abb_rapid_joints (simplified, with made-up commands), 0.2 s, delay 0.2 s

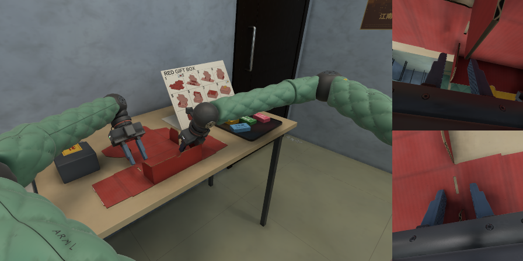R joints 95 41 -97 114 -121 75 -103, 808 -102 19, 53 2 -84, 3 -100 0, 40. L joints 97 26 -102 75 130 -110 53, 804 107 58, -66 -2 -75, 3 -100 0, 36. Torso joints 449. Base. Camera 197 341 485, 69 -56 -46, -64 -77 -2
T_ROB_R: MoveAbsJ [94.6,40.7,-97.4,113.6,-120.7,75.3,-103.4], v10, fine, tool0;
T_ROB_R: g_MoveTo 40.0;
T_ROB_L: MoveAbsJ [97.3,26.3,-102.0,74.7,130.3,-110.1,52.7], v10, fine, tool0;
T_ROB_L: g_MoveTo 36.0;
Set_torso [448.8];
Set_base [0.0,0.0,0.0];

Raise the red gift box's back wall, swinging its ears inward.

T_ROB_R: MoveAbsJ [94.3,40.8,-97.6,113.9,-122.0,74.9,-102.8], v10, fine, tool0;
T_ROB_L: MoveAbsJ [97.7,19.2,-106.8,58.8,129.9,-112.5,42.6], v400, fine, tool0;
Set_base [0.0,0.1,0.0];
